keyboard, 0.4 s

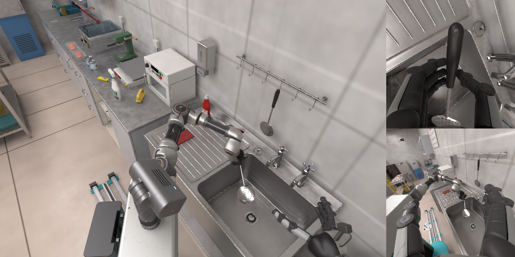R 306 644 320, -23 18 96, 97 12 22, 126, tips 0 -75 145, 23 74 147, 0 74 147, -23 74 147. L 273 1139 898, 32 88 34, 94 -34 -1, 16, tips 0 19 145, 23 -15 147, 0 -15 147, -23 -14 146. Base. Camera 1548, 0 70 72, 100 1 0

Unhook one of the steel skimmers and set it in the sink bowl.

L> d17 f84 s34 k3 q10 l1 x15
